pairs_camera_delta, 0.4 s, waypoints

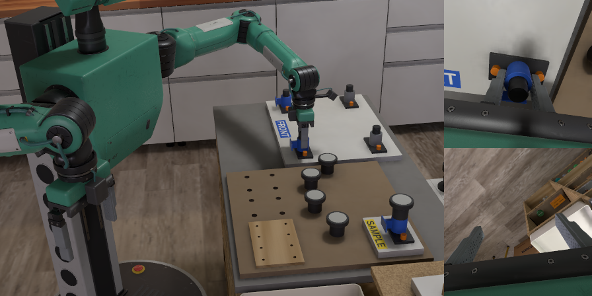R -229 147 1028, 5 87 48, 46 -45 77, 110. L 252 -22 1852, 5 88 48, 4 47 -88, 37. Base. Camera 942, -5 -87 -48

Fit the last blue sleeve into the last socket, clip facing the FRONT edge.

R: position x=+0 y=+0 z=+0 | L: position x=+0 y=-2 z=-1 rotation rx=+0.0 ry=+0.0 rz=+0.0 grip=+41 | base forward=+0 left=+0 turn_left=+0.0
